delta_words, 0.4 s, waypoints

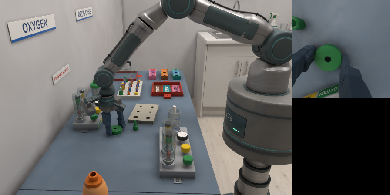R -165 534 879, 0 100 0, -70 0 -72, 57. Base. Camera 549, -1 40 92, 100 2 0

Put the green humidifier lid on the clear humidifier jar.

R right 29 up 99 near 7 cw 1 close 8 B500500500
